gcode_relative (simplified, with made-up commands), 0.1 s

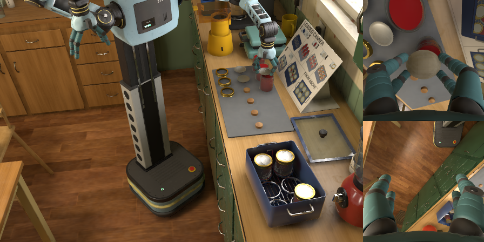R 264 -394 1410, 0 0 -100, 0 100 0, 112, tips 19 -66 131, 19 66 131, -19 66 131, -19 -66 131. L 463 380 1033, 0 -1 -100, 88 47 0, 51, tips 19 33 131, 19 -34 131, -19 -34 131, -19 34 131. Base. Camera 1471 -881 2081, -62 44 -65, 63 77 -8

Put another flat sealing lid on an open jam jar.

T2 G91 G1 X0.5 Y1.0 Z0.5 A0.0 B0.0 C0.5 S36.7
